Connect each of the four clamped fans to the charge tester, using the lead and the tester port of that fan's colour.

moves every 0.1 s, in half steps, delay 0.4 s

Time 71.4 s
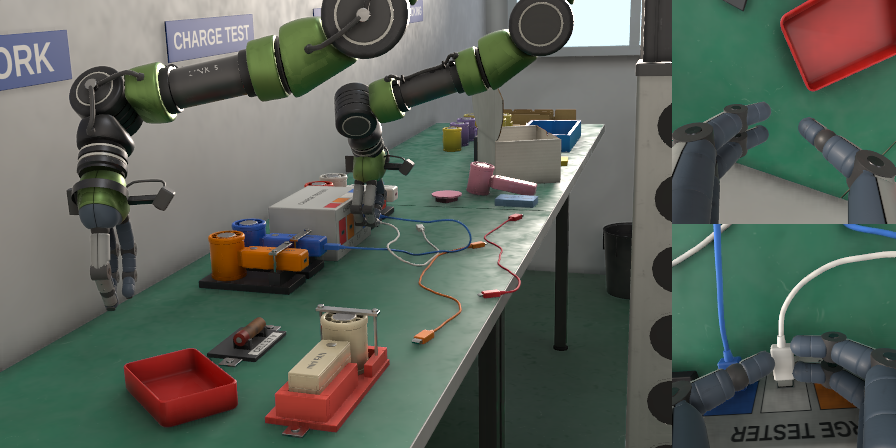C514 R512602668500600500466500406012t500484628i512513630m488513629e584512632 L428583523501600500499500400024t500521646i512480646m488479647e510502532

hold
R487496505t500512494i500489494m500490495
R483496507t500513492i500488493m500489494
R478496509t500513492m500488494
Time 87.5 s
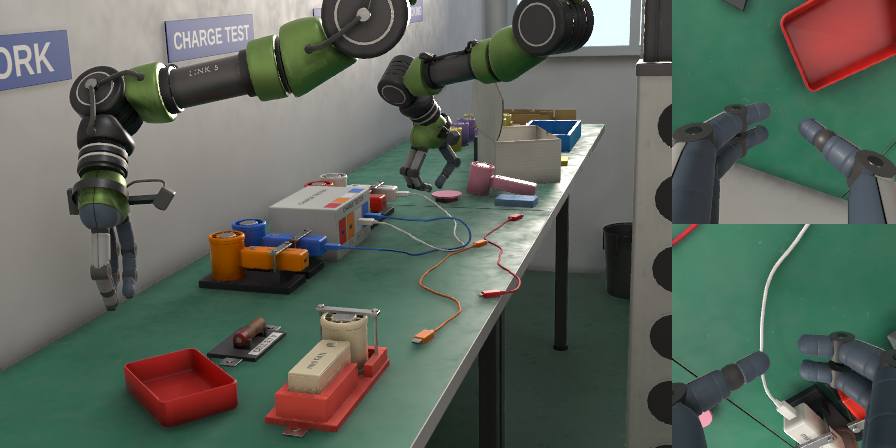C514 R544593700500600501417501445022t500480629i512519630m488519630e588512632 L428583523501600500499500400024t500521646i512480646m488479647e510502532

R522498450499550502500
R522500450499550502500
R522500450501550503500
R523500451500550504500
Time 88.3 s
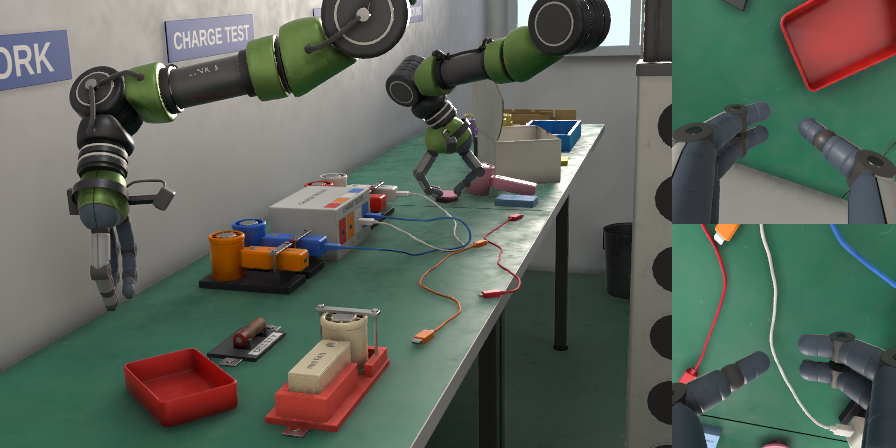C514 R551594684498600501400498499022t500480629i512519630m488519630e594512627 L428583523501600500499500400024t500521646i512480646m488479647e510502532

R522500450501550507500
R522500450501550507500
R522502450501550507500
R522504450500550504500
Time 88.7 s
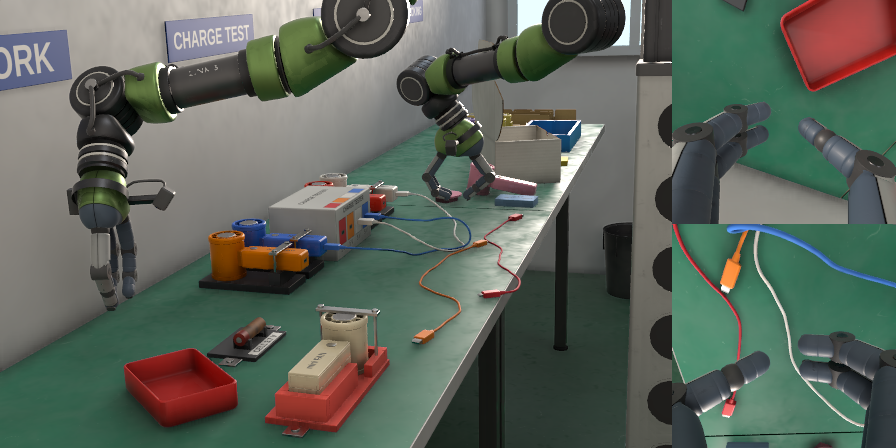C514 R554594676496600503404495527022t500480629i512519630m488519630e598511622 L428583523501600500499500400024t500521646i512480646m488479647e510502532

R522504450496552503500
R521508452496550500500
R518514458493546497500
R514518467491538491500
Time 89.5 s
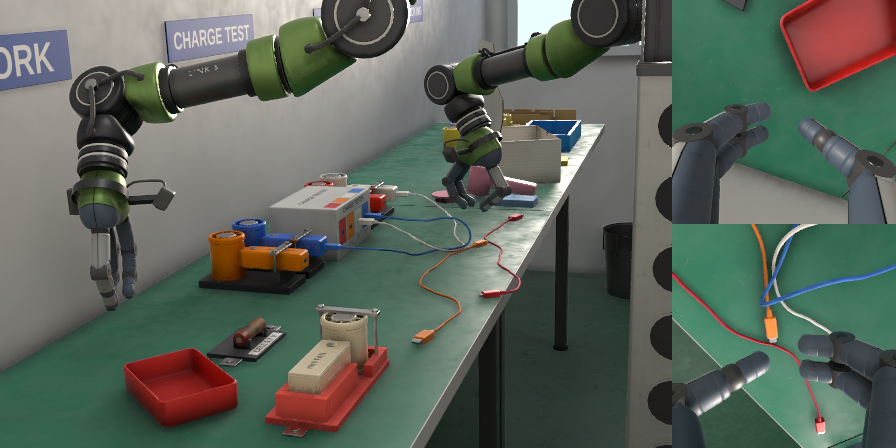C514 R560596661495600505433493574022t500480629i512519630m488519630e607508612 L428583523501600500499500400024t500521646i512480646m488479647e510502532

R503500499500500500500
hold
hold
R500516500500498500500
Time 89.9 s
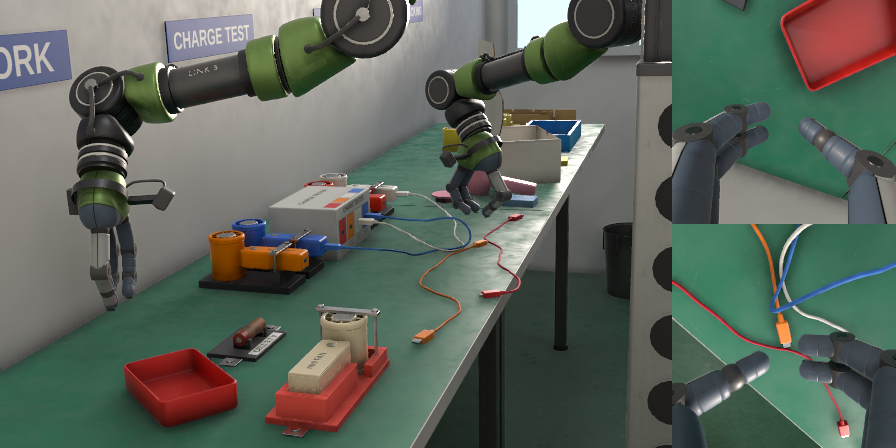C514 R561597659498600502439497580022t500480629i512519630m488519630e606509613 L427583523501600500499500400024t500521646i512480646m488479647e510502532

R499530502498496499500
R499544502497492496500
R499548502495490496500
R499550502494488495500
R499550502494486495500
R502544501495488496500
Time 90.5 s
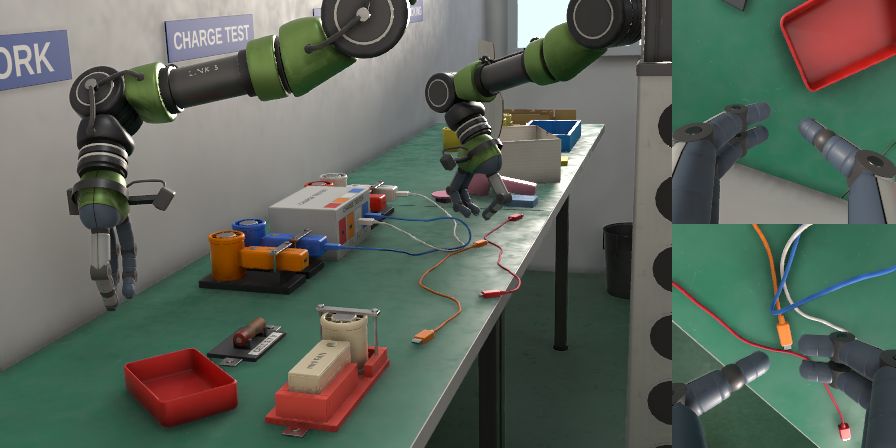C514 R561599658498600502439498579022t500480629i512519630m488519630e605509614 L428583523501600500499500400024t500521646i512480646m488479647e510502532

R503538499497492496500
R502524501
R503512499
hold
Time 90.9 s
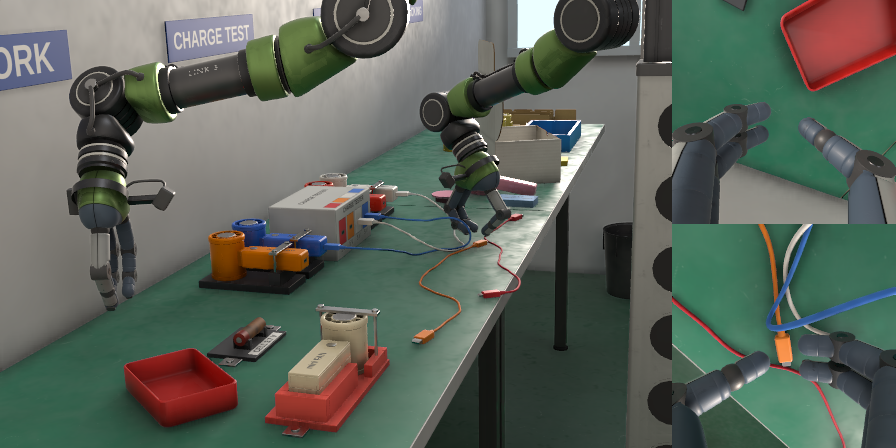C514 R560607659501600499434502575022t500480629i512519630m488519630e601510619 L427583523501600500499500400024t500521646i512480646m488479647e510502532

Ri500501502
Ri500501503
hold
Rt500504500i500497502m500495500
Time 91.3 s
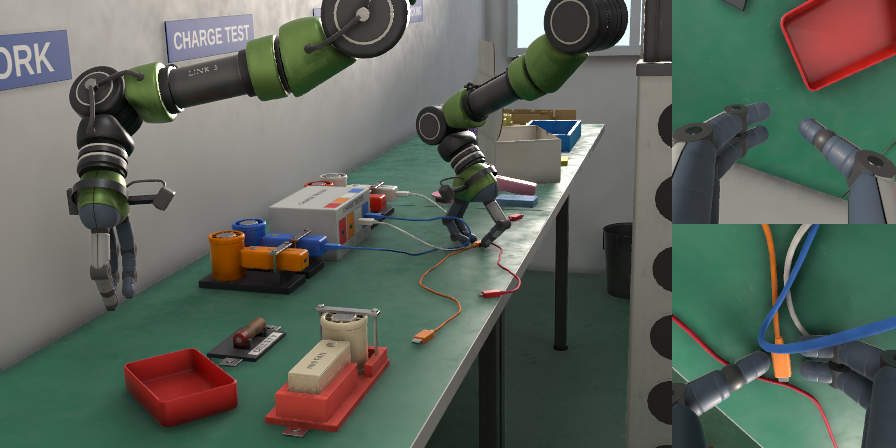C514 R560612659503600497431504573021t500480629i512518629m488519630e599511622 L427583523501600500499500400024t500521646i512480646m488479647e510502532

Rt500504501
Rt500504501i500500502m500495500
Rt500505500i500502501m500495500
Rt500505500i500502501m500495500
Rt500503500m500498500
Rt500502499i500498501m500498499
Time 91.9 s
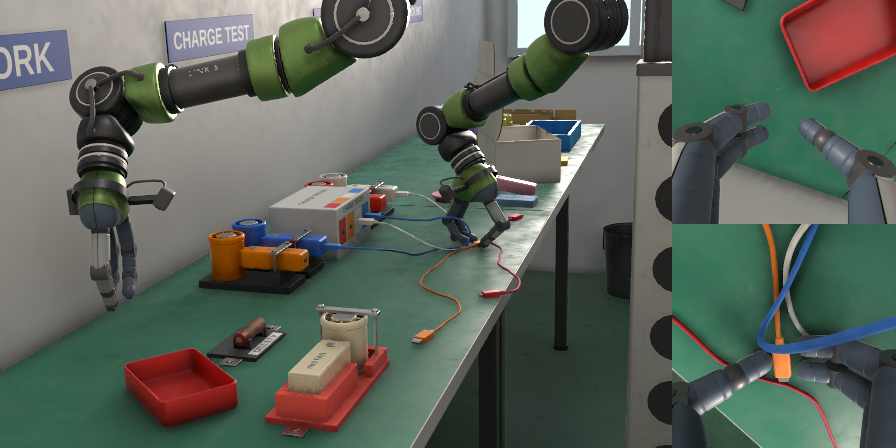C514 R560612659502600498431503573017t500483629i512518629m488516631e599511621 L428583523501600500499500400024t500521646i512480646m488479647e510502532

Rt500505497i500495500m500496498
Rt500507495i500493499m500494496
Ri500494499m500494497
hold
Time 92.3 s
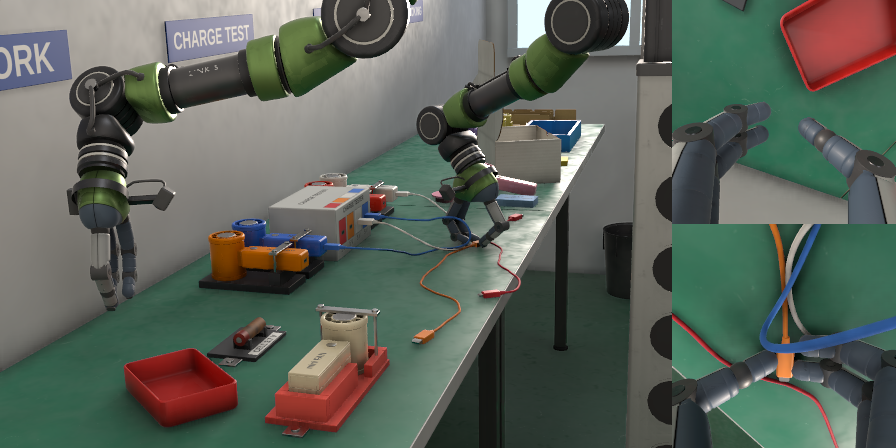C514 R560612659502600497431504573013t500487630i512519629m488513631e599511621 L428583523501600500499500400024t500521646i512480646m488479647e510502532

hold
R504482497502498501500
R506464496503498504500
R505444498504496506500
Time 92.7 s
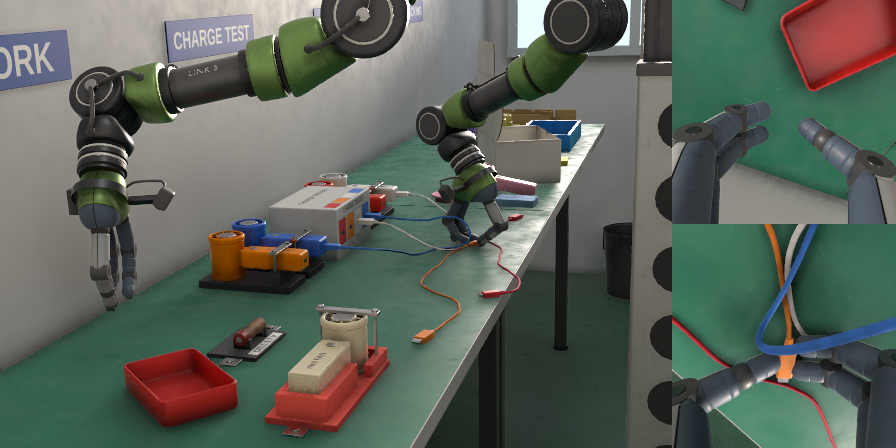C514 R560612659502600498431503573009t500489627i512517629m488513631e599511622 L427583523501600500499500400024t500521646i512480646m488479647e510502532

R504432497505492507500
R492432498507480508500
R479438497509470509500
R476456484508460506500t500504498i500498499
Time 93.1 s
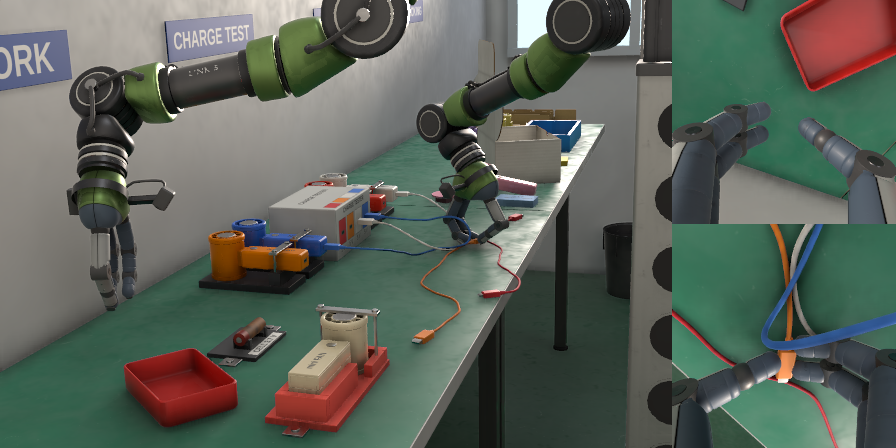C514 R560610659502600498431502572008t500489627i512516629m488513631e600511620 L428583523501600500499500400024t500521646i512480646m488479647e510502532

R481472471505456503500t500503500i500499500m500495498
R497488454503454499500t500503499
R512494443501452498500
R518498435499452497500
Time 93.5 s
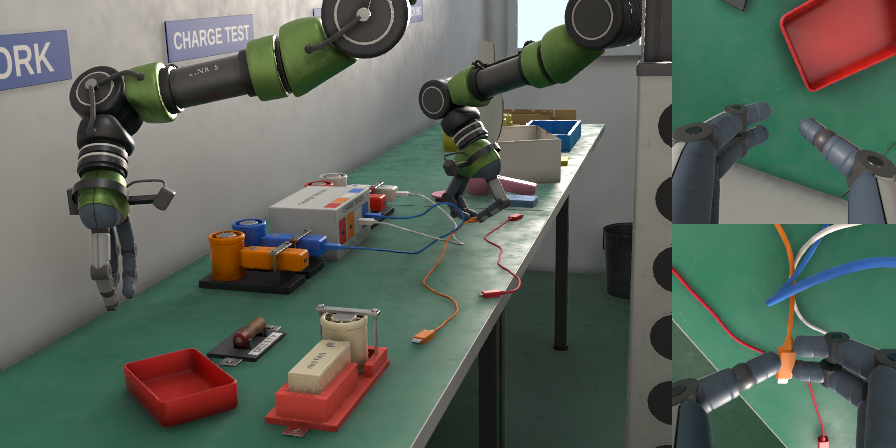C514 R559599659497600502425497566008t500489627i512515629m488513631e606509616 L428583523501600500499500400024t500521646i512480646m488479647e510502532

R513498431499452497500
R497500432501452498500
R480500435500452500500
R462500440499454502500
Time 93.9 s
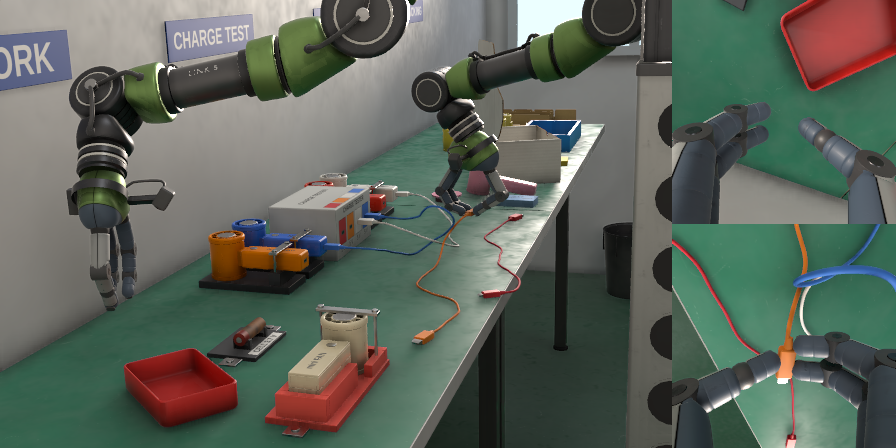C514 R557596653496600504411495545009t500489628i512516630m488513631e613508617 L427583523501600500499500400024t500521646i512480646m488479647e510502532

R452500444499454502500
R443502448498454504500
R439502451498452504500
R436500454498452504500
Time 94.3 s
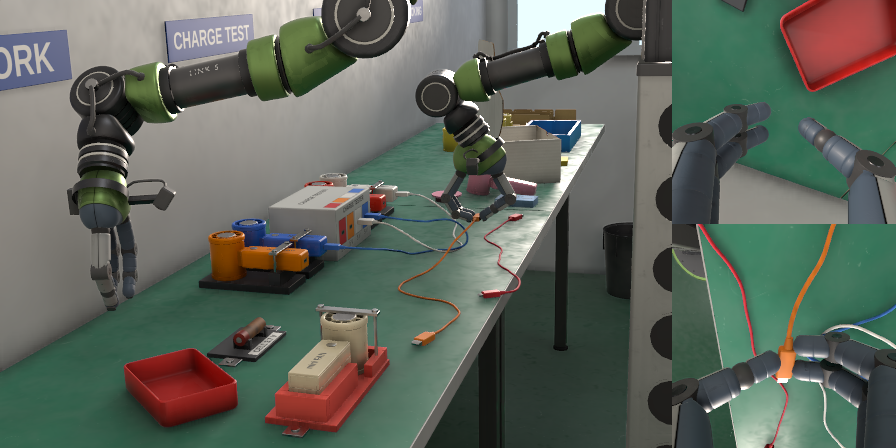C514 R557596641497600503402496519009t500489628i512516630m488513631e619507623 L428583523501600500499500400024t500521646i512480646m488479647e510502532

R437500456499452502500
R436500458501452503500
R436502458502452501500
R434502457500452500500
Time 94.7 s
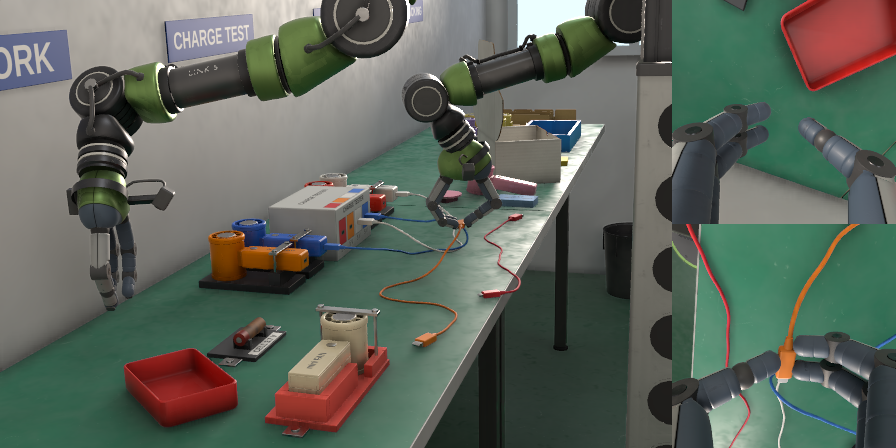C514 R548596633495600502400495492009t500489628i512516630m488513631e615508631 L427583523501600500499500400024t500521646i512480646m488479647e510502532

R434500457500454500500
R434500457500454500500
R436500458500454500500
R436500458499452502500
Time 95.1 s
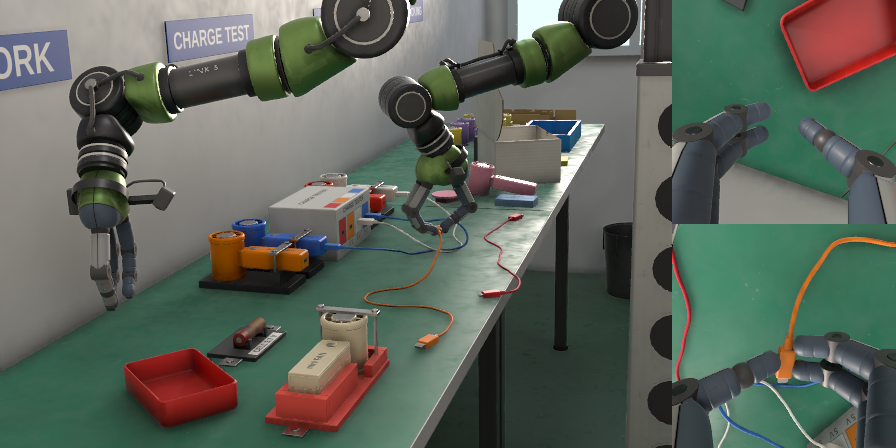C514 R538596626493600501406494466009t500489628i512516630m488513631e605510633 L428583523501600500499500400024t500521646i512480646m488479647e510502532

R436500458499452502500
R434500457499452502500
R434502457499452502500
R433502459499452502500
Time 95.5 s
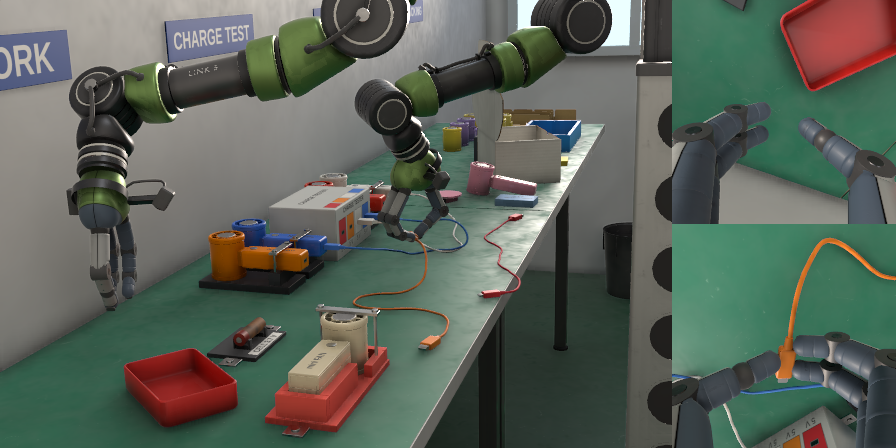C514 R527597619494600499419495442009t500489628i512516630m488513631e594512632 L427583523501600500499500400024t500521646i512480646m488479647e510502532

R434504462499452502500
R432504465497452501500
R433506468497454501500
R432510474496454503500
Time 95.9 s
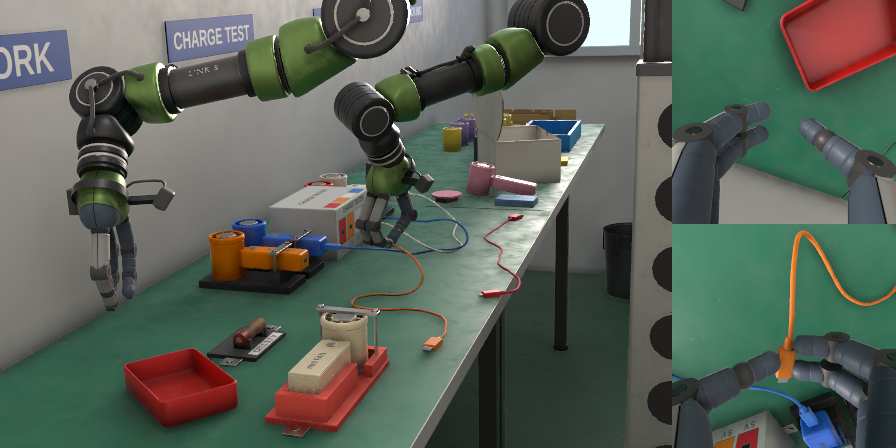C514 R516597612494600497437494423009t500489628i512516630m488513631e584512629 L427583523501600500499500400024t500521646i512480646m488479647e510502532

R436514481498454504500
R446516492498460504500t500504498i500498499
R458516500499468502500t500505497
R476512504499480502500i500497499m500494497
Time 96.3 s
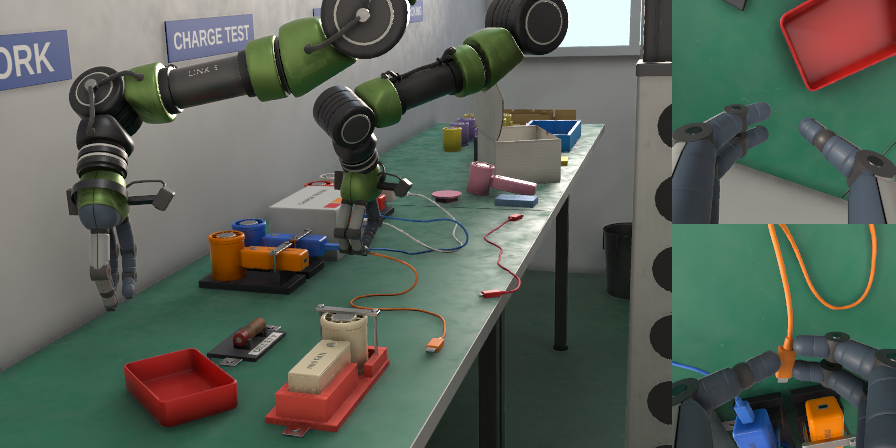C514 R504598606495600494460493409009t500489628i512516630m488513631e575510624 L427583523501600500499500400024t500521646i512480646m488479647e510502532

Rt500503498i500498499m500495498
hold
hold
R502498501
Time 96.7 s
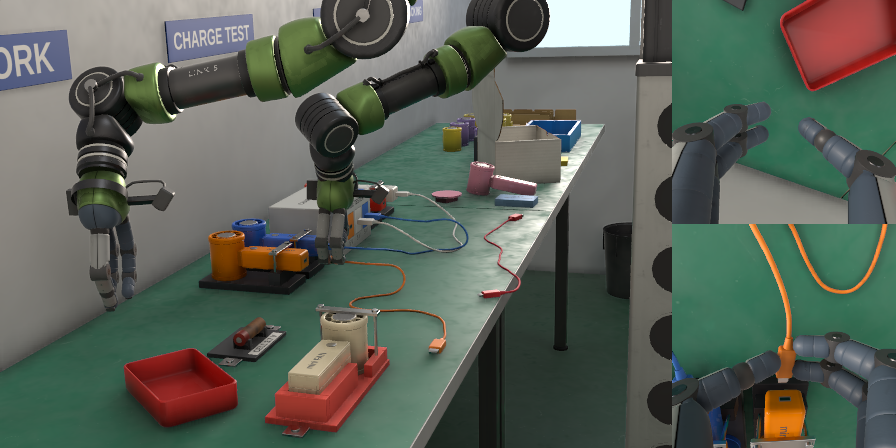C514 R495601603495600492483491402008t500489628i512516630m488513631e567509621 L427583523501600500499500400024t500521646i512480646m488479647e510502532

hold
hold
hold
hold
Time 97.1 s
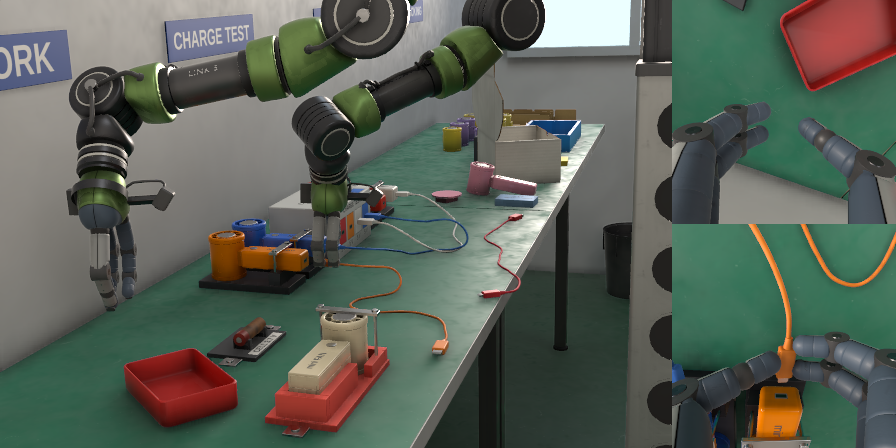C514 R493602604495600492487491401008t500489627i512515630m488513631e566508621 L427583523501600500499500400024t500521646i512480646m488479647e510502532

hold
hold
hold
R502498501498500499500
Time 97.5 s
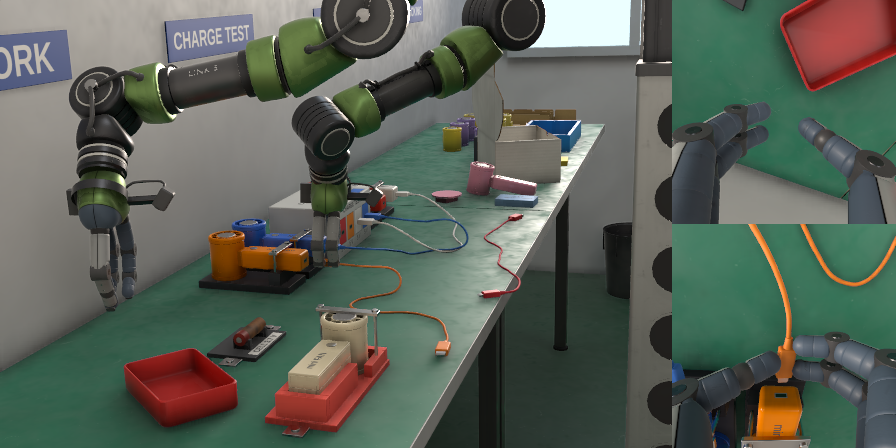C514 R493602604495600492487491401008t500489627i512515630m488513631e566508621 L427583523501600500499500400024t500521646i512480646m488479647e510502532

R496498503494500499500
R494496504488500501500
R490496506484500501500
R490496506481500502500
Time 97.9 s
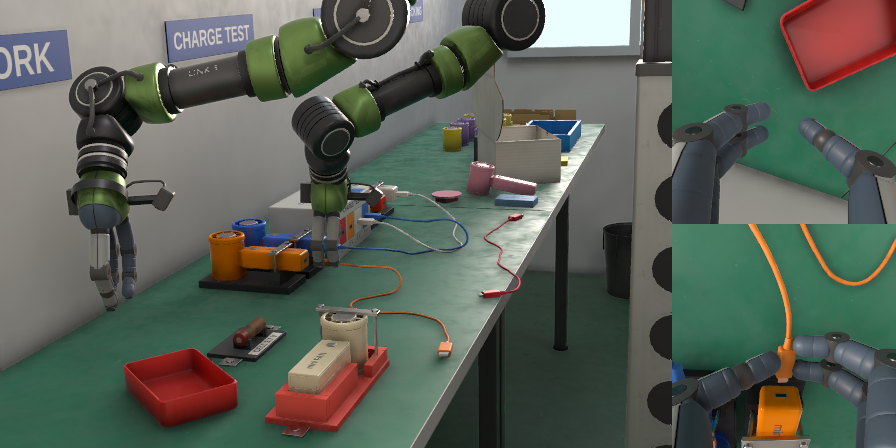C514 R493601603495600492487491401008t500489627i512515630m488513631e566508621 L427583523501600500499500400024t500521646i512480646m488479647e510502532

R488496506
R490498506
R490498506
R491498505
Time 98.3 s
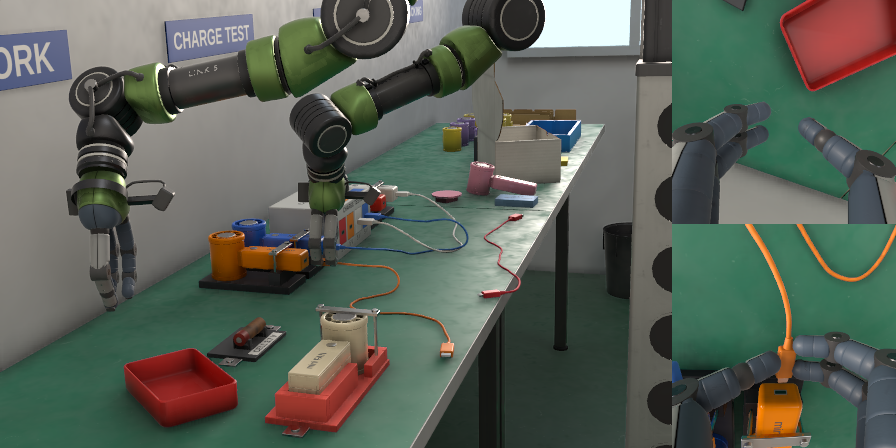C514 R492601604495599487487486402008t500489627i512515630m488513631e566509622 L427583523501600500499500400024t500521646i512480646m488479647e510502532

R488498506
R488496506
R488496506t500504498m500494497
Ri500497499
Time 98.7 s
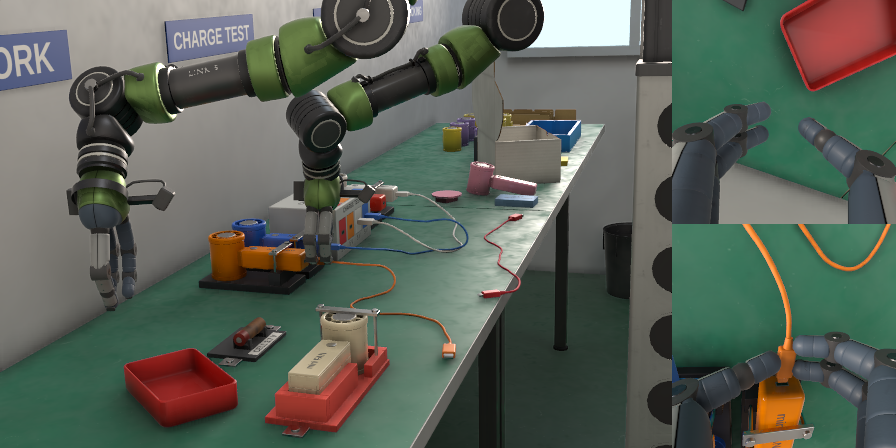C514 R490601604495598481487480403008t500489627i512515630m488513631e566509623 L427583523501600500499500400024t500521646i512480646m488479647e510502532

Rt500505498m500493496
Ri500496499
Ri500496498
hold
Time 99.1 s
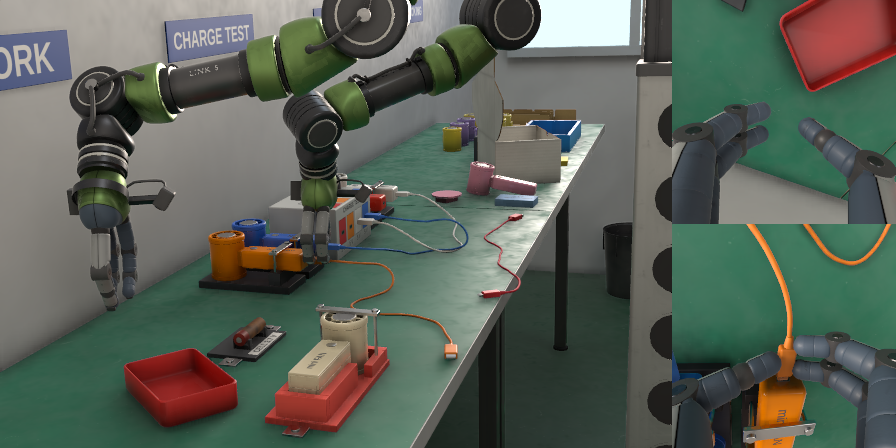C514 R489601605495598481487480403008t500489627i512516630m488513632e565508623 L428583523501600500499500400024t500521646i512480646m488479647e510502532

hold
hold
hold
R489498504t500505497i500494498m500491495
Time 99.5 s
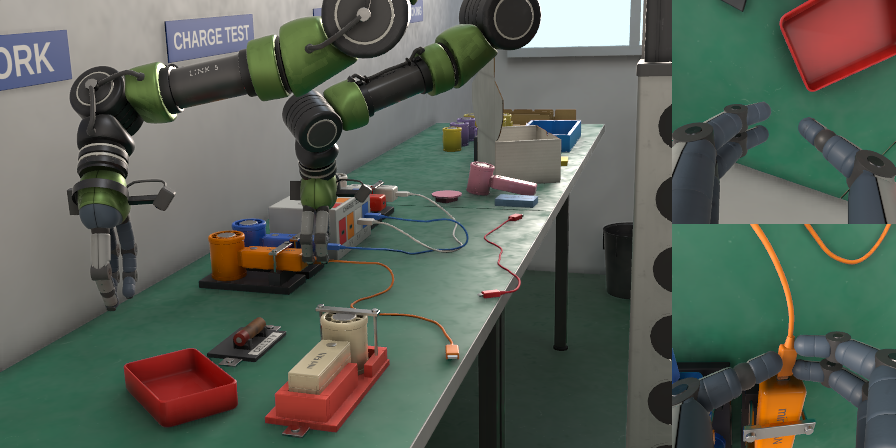C514 R489601605495598481487481403008t500490627i512516630m488513632e565508623 L428583523501600500499500400024t500521646i512480646m488479647e510502532

R484498506t500510493i500490495m500487492
R480498508t500512492i500488494m500486491
R475496510t500511493m500485491
R472494511i500488495m500486492
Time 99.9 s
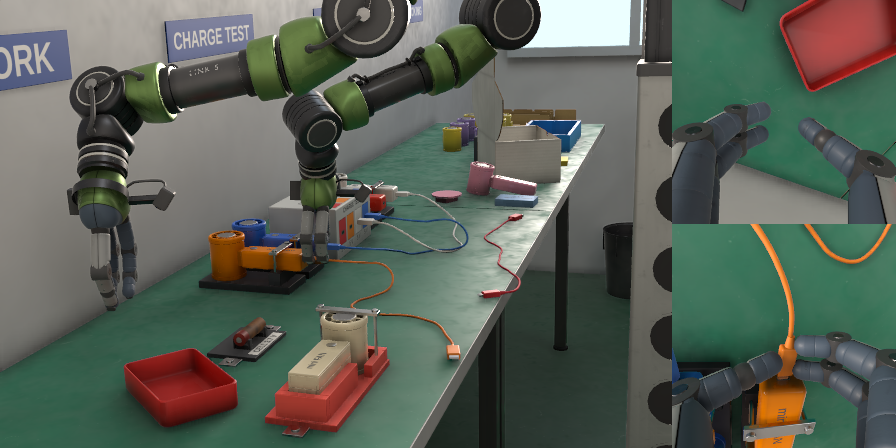C514 R489601605495598481487481403008t500490627i512516630m488513632e565508623 L428583523501600500499500400024t500521646i512480646m488479647e510502532

R467494513
R463492513
R460492514
R460492514
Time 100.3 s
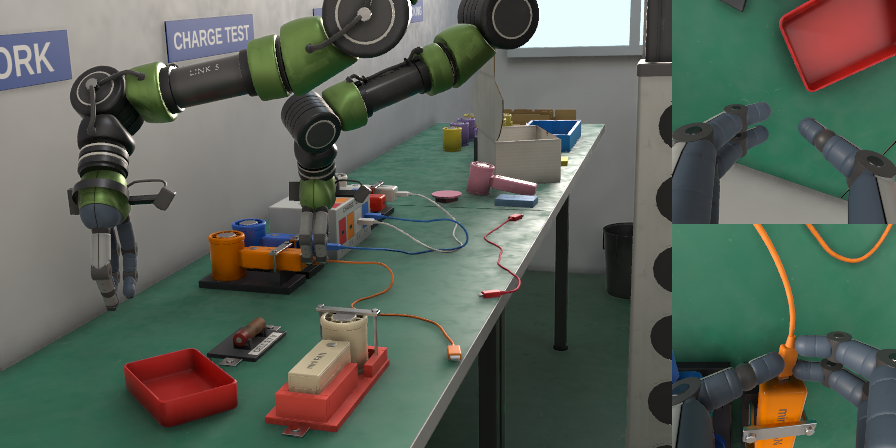C514 R488601605496598481487481403006t500492626i512517630m488513631e563508622 L428583523501600500499500400024t500521646i512480646m488479647e510502532

R460492514
hold
hold
R466492510498502504500
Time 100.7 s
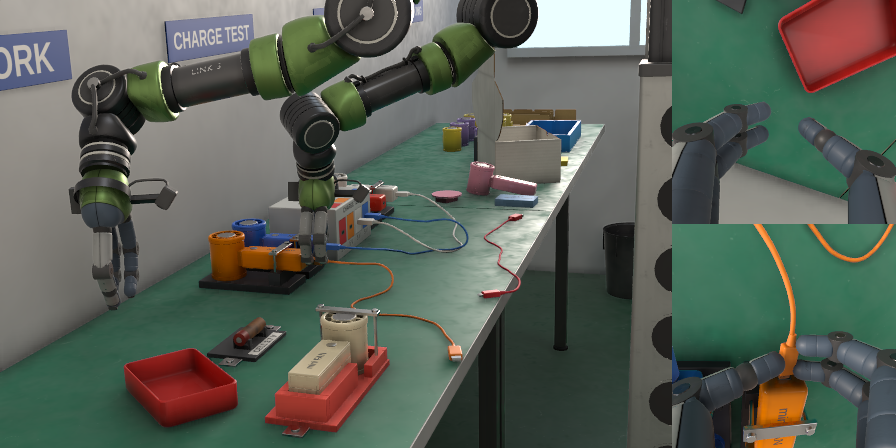C514 R488601605496598481488481403007t500492626i512518630m488514631e562507622 L428582522501600500499500400024t500521646i512480646m488479647e510502532

R472494507496502505500
R480494506490502506500
R485496504486502507500
R488496503483502507500
R488496503483502507500
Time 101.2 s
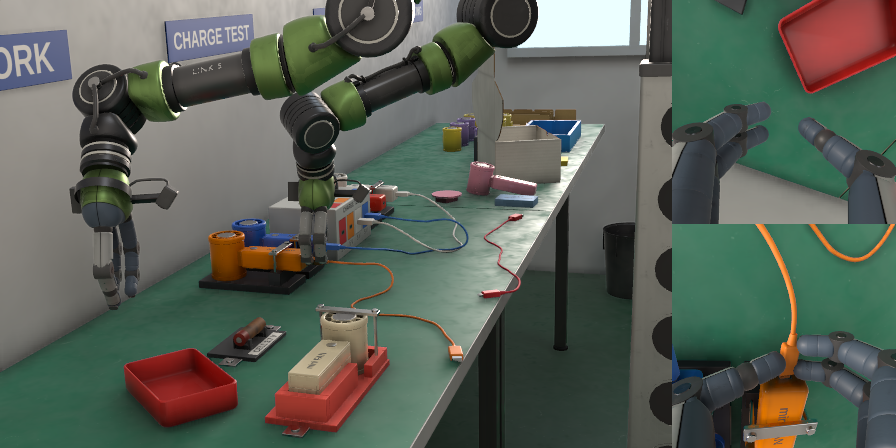C514 R488601605496598481488481403007t500492626i512518630m488514631e562507622 L429582522501600500499500400024t500521646i512480646m488479647e510502532

hold
hold
hold
hold
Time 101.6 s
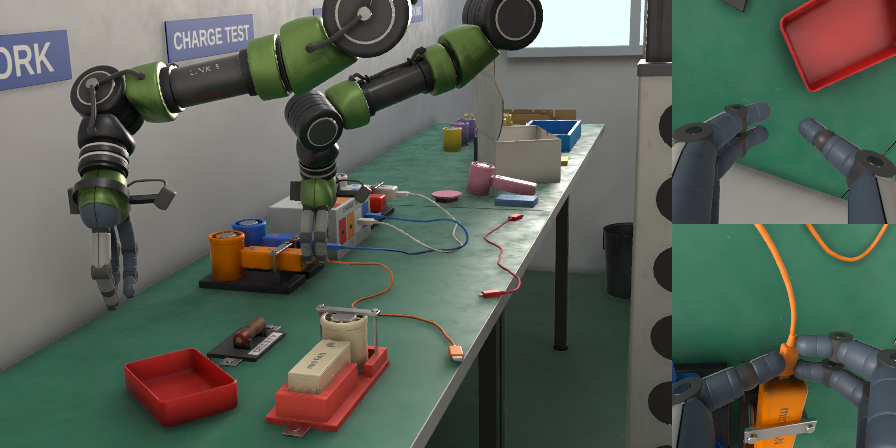C514 R488601605493597475489474404006t500492626i512518630m488514631e566509624 L428583523501600500499500400024t500521646i512480646m488479647e509502532

Rt500509494i500489495m500487493
Rt500507496i500491496m500489494
R485498504496500503500t500505497i500492497m500490495
R484498506t500504498i500493497m500491495
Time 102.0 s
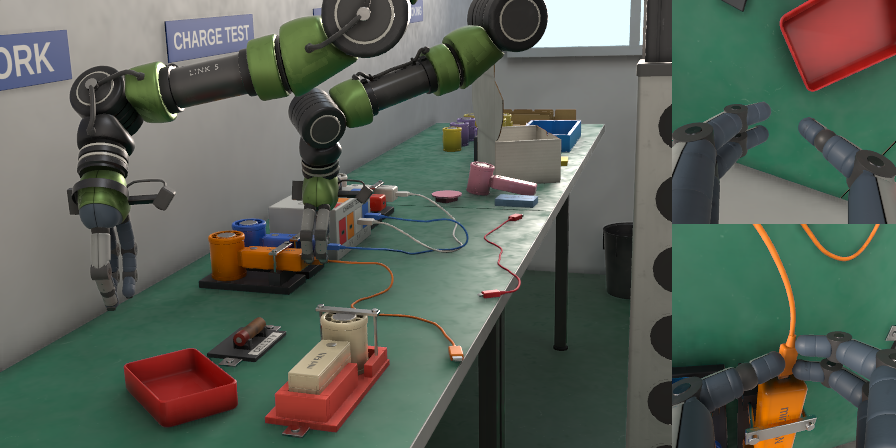C514 R488601605491595471488470405006t500492626i512517630m488513631e568509625 L428583523501600500499500400024t500521646i512480646m488479647e509502532

R481496507t500503498i500494497m500492495
R479496508i500495498
Rt500502499m500493496
hold
Rt500499501i500497499m500495497
Ri500498499
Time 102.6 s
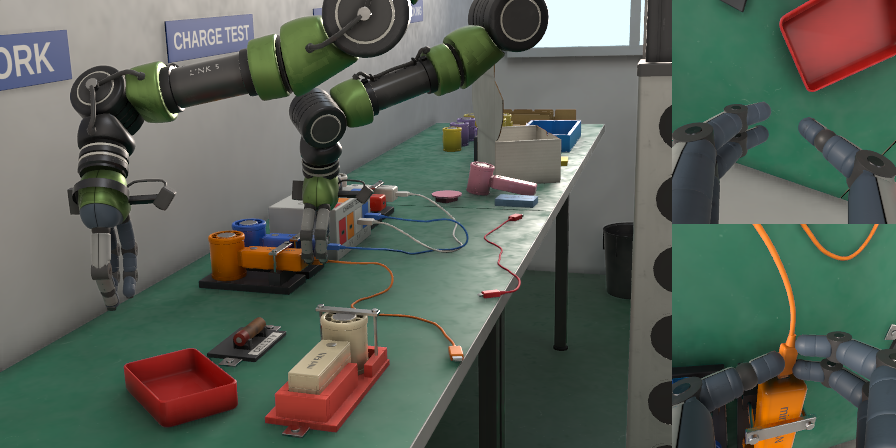C514 R488601605491595471488470405007t500492627i512517630m488514632e568509625 L428583523501600500499500400024t500521646i512480646m488479647e509502532

hold
hold
R504504497t500501499
R520504490t500503498i500496499m500495498
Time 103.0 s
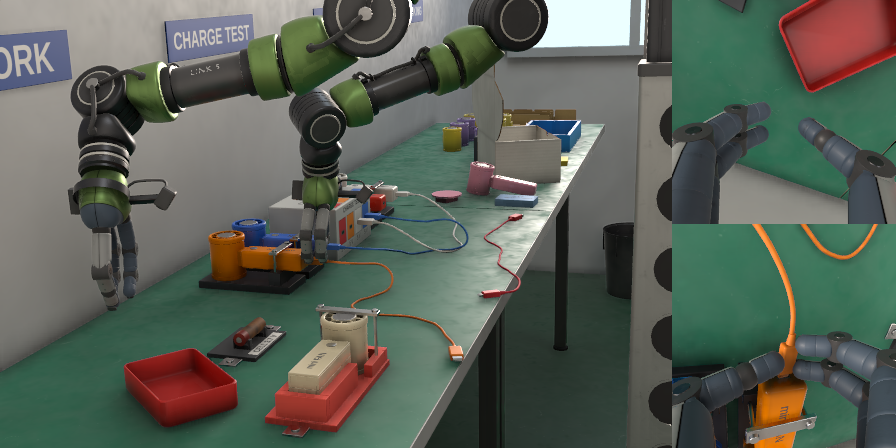C514 R488601605491595471488470405007t500491627i512517630m488514632e568509625 L428583523501600500499500400024t500521646i512480646m488479647e510502532

R533506482501496498500
R540510477507498495500t500504498i500496499m500495498
R535518477521498492500
R525528481531498491500
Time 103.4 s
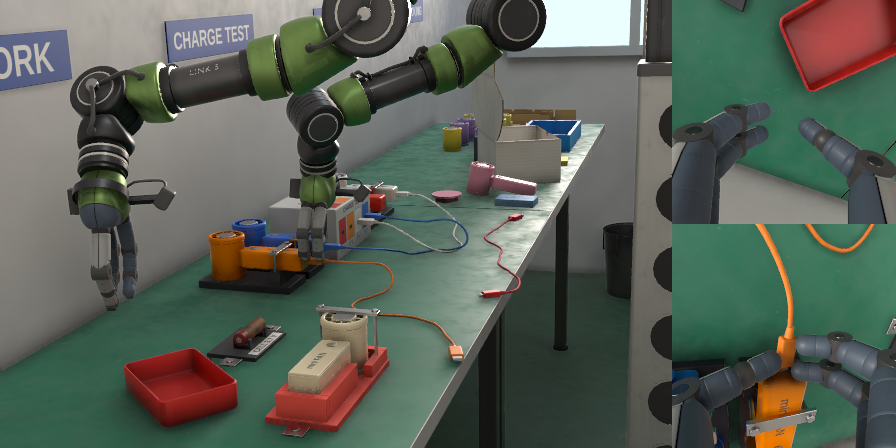C514 R487600605490595472487471405008t500489628i512517630m488512631e567509625 L428583523501600500499500400024t500521646i512480646m488479647e509502532

R513536486539498488500m500493496
R504540491540500486500
R500540496535500488500
R501534498528500491500
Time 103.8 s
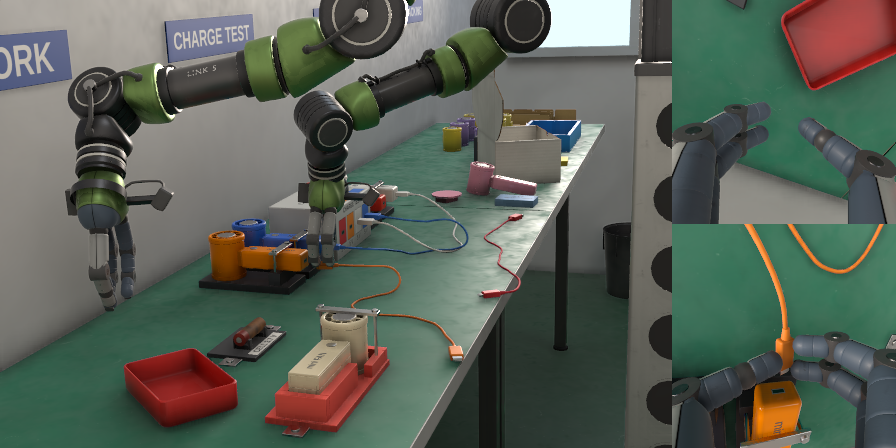C514 R492602603492597475488474404007t500490628i512515630m488512631e570510624 L427583523501600500499500400024t500521646i512480646m488479647e510502532

hold
hold
R505506503
hold
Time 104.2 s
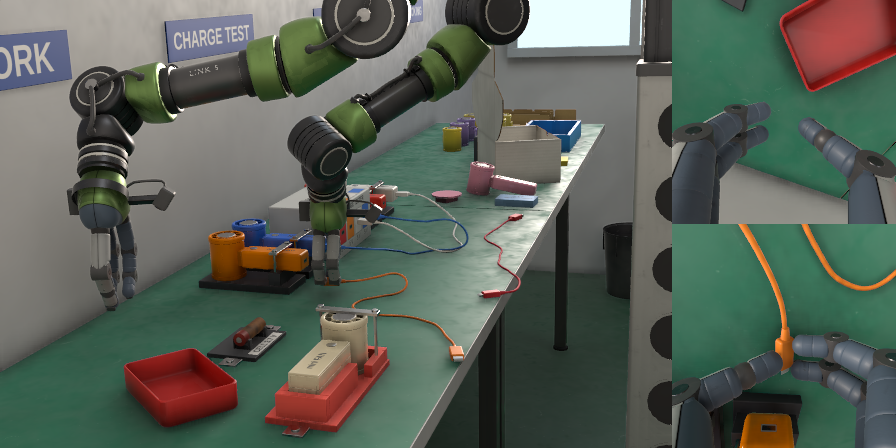C514 R493609601499600496487496401006t500490628i512515630m488512631e557505616 L428583523501600500499500400024t500521646i512480646m488479647e510502532

hold
hold
hold
R502498501500500500500
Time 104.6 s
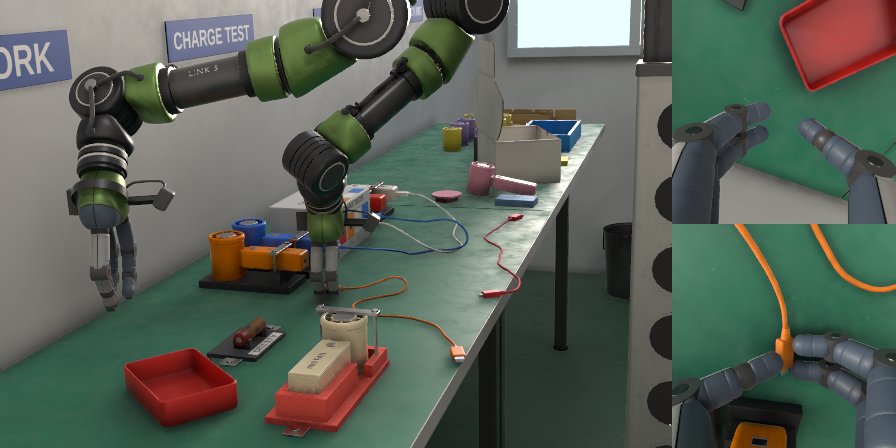C514 R493611601501600504487504401006t500491627i512515630m488512631e550501611 L428583523501600500499500400024t500521646i512480646m488479647e510502532

Rt500502501i500497498
hold
R502500501
R502498501
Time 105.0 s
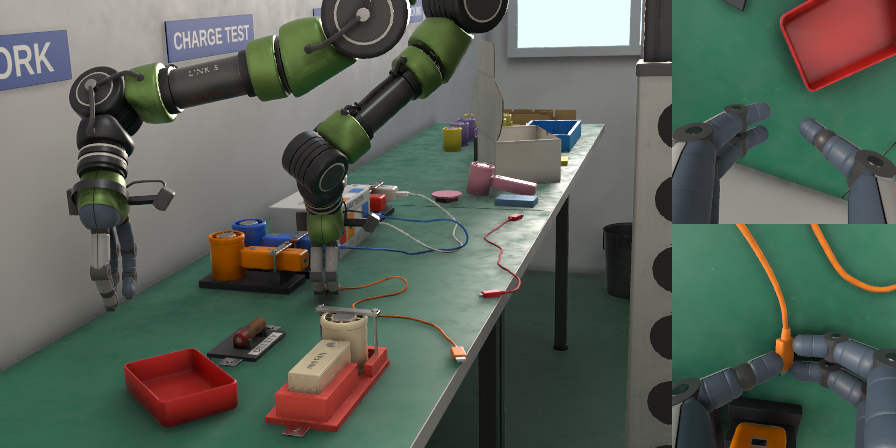C514 R493611601501600504487504401006t500491626i512515630m488512631e550501611 L428583523501600500499500400024t500521646i512480646m488479647e510502532

hold
hold
hold
hold
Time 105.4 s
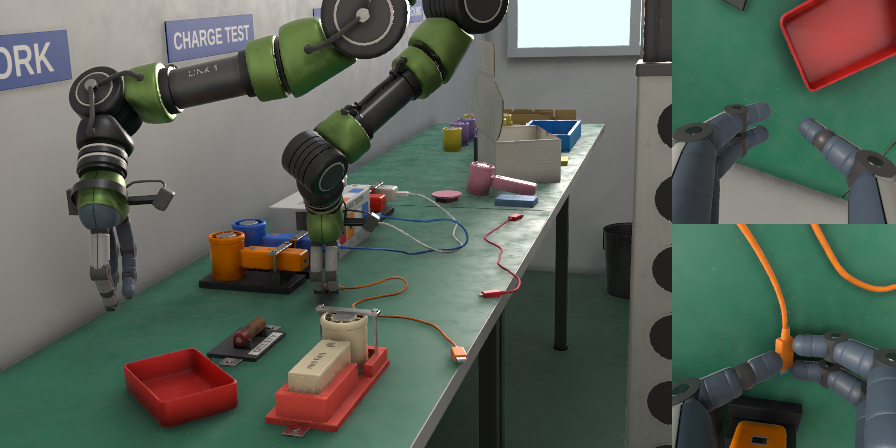C514 R493611601501600504487504401006t500490627i512515630m488512631e550501611 L427583523501600500499500400024t500521646i512480646m488479647e510502532

hold
hold
hold
Rt500502499m500494496
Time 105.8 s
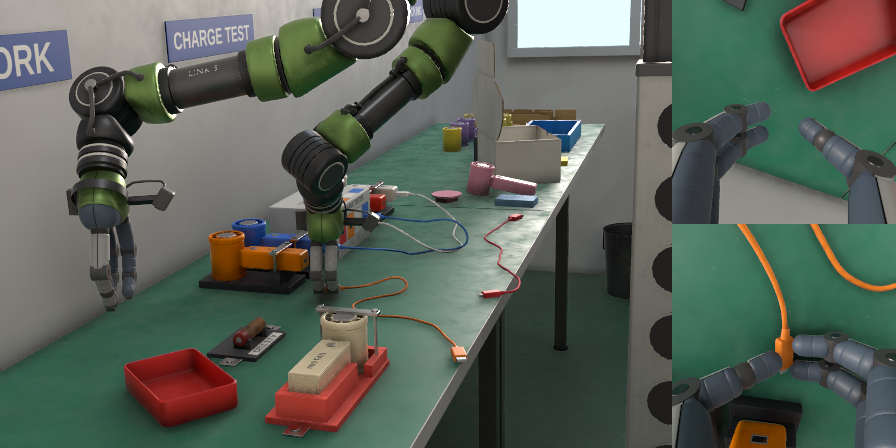C514 R493610601501600504487504401006t500490628i512515630m488512631e550501611 L427583523501600500499500400024t500521646i512480646m488479647e510502532

Rt500501500i500499500m500498499
Rt500499500i500501500m500501500
Rt500498500i500502500m500502500
Rt500496500i500504500m500504500
Rt500495500i500505500m500505500
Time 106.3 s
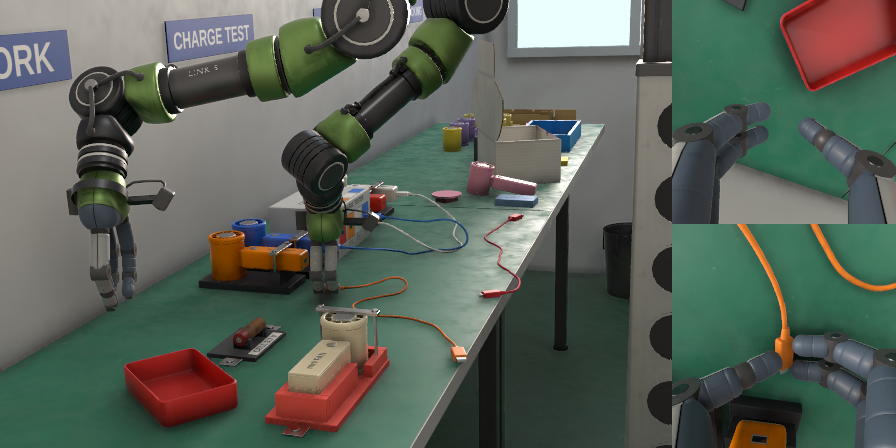C514 R493610601501600504487504401007t500490628i512515630m488512631e550501611 L427583523501600500499500400024t500521646i512480646m488479647e510502532

Rt500492501m500506500
Ri500501500
Rt500496501i500499500m500502499
hold
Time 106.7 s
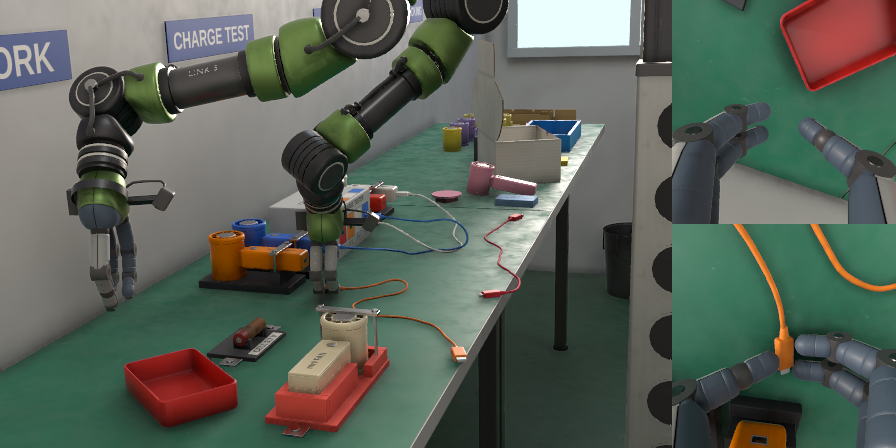C514 R493611601501600504487504401012t500487628i512518630m488515631e550501611 L427583523501600500499500400024t500521646i512480646m488479647e510502532

hold
hold
hold
hold
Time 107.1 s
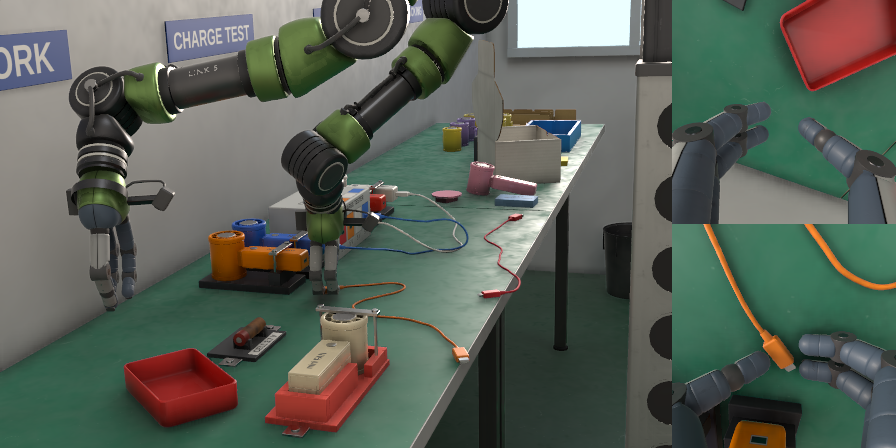C514 R493611601501600504487504401022t500480629i512520630m488519631e550501611 L427583523501600500499500400024t500521646i512480646m488479647e510502532

R503498504
hold
hold
R504498502
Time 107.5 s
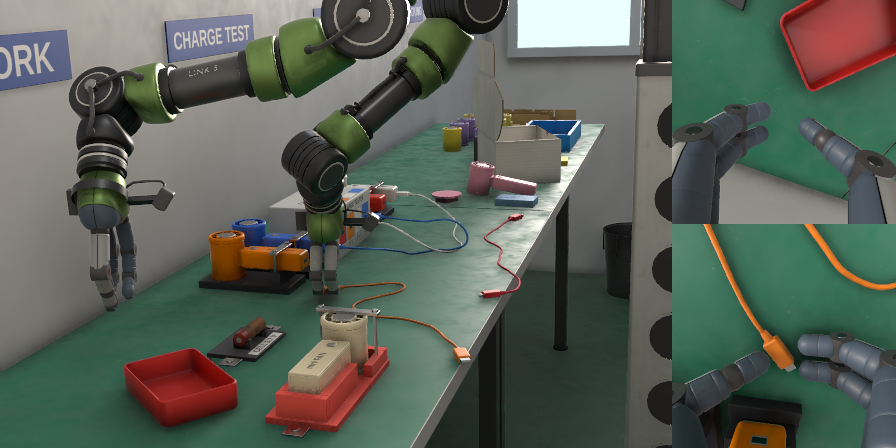C514 R493611601501600504487504401022t500480629i512519630m488519630e550501611 L427583523501600500499500400024t500521646i512480646m488479647e510502532

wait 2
R509498504
R514498507
R516504508500494500500
R513510506500488500500
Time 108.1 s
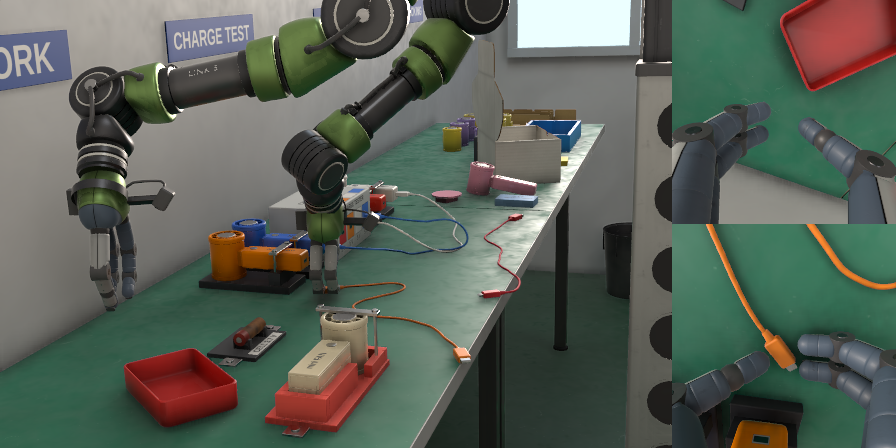C514 R493610601501600504487504401022t500480629i512519630m488519630e550501611 L427583523501600500499500400024t500521646i512480646m488479647e510502532

R507514503500478500500
R505514503500470500500
R504508502500462500500
R505508503500458500500
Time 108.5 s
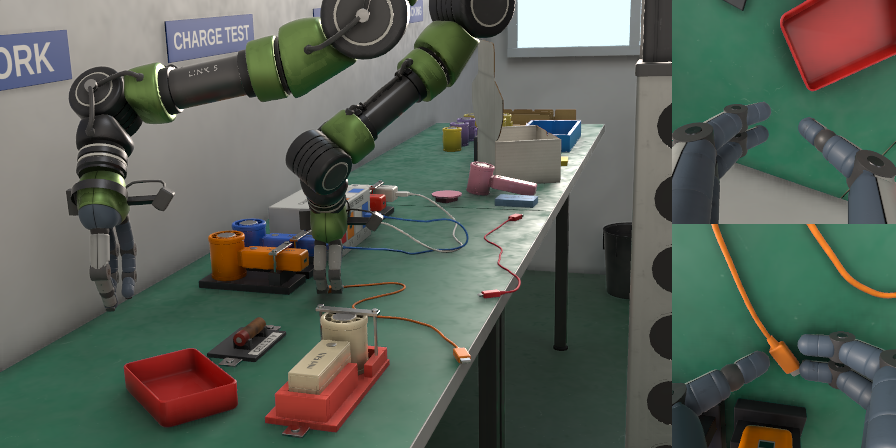C514 R494611602501600504489504401022t500480629i512519630m488519630e553502612 L427583523501600500499500400024t500521646i512480646m488479647e510502532

R505508503500458500500t500499501m500501501
R505508503500458500500t500499502m500501502
R505508503500460500500i500501502m500502502
R505510503500464500500
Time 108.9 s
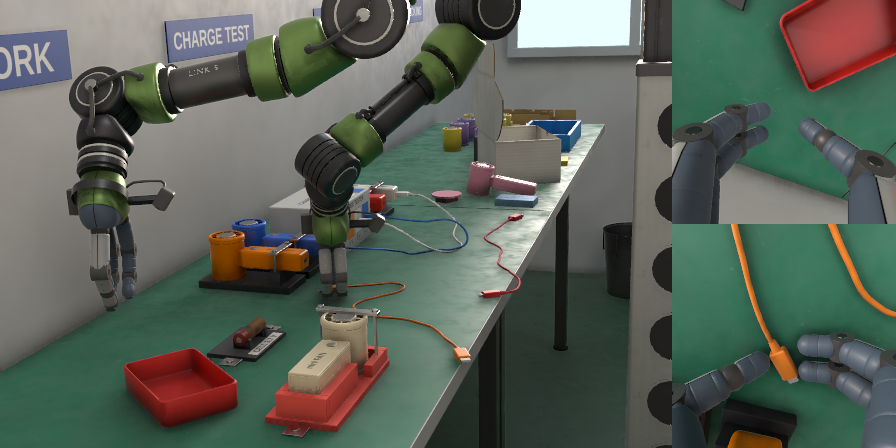C514 R494612602500600504505504400021t500480628i512519630m488518630e555503613 L428583523501600500499500400024t500521646i512480646m488479647e510502532

R505510503500476500500m500503502
R505510503t500498502
Ri500501502m500503503
Rt500497503m500504503
